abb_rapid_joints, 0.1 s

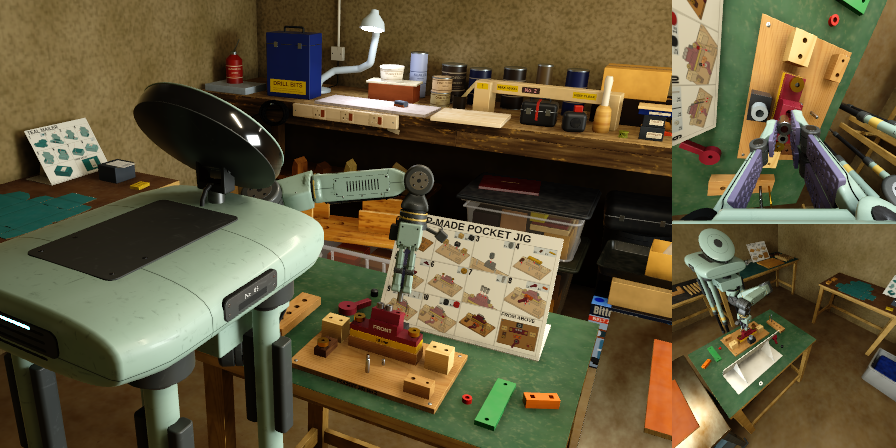R joints -35 115 78 97 50 103 4, 618 -158 1025, -25 0 -97, -93 -28 24, 16. Torso joints 618. Base. Camera -629 -658 1691, 82 45 -36, 49 -87 2
MoveAbsJ [-34.8,115.2,77.6,97.0,49.7,103.3,4.2], vmax, fine, tool0;
g_MoveTo 16.2;
Set_torso [618.0];
Set_base [0.0,0.0,0.0];

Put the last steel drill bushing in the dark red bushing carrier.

MoveAbsJ [-35.4,114.3,77.7,99.5,49.3,101.8,2.8], vmax, fine, tool0;
g_MoveTo 0.2;
Set_base [0.0,-0.1,0.0];
